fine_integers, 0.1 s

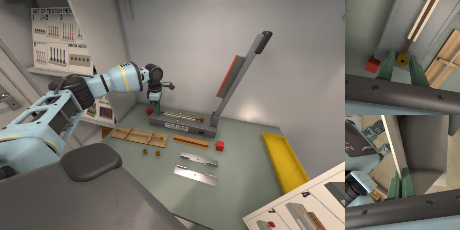R 353 -311 281, -41 28 -87, 72 -49 -50, 3. L 554 440 89, 1 -1 -100, -84 -54 0, 29. Base. Head 37 39. Camera 174 51 484, 62 46 -63, 60 -80 0
35254,-31124,28118,-23511,-12460,3347,270,55418,43989,8945,27521,-15037,222,2912,0,0,0,6410,6811

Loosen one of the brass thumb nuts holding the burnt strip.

35247,-31127,28196,-23473,-12437,3380,32,55335,43928,8946,23830,-20464,256,2912,-15,-3,0,6396,6803
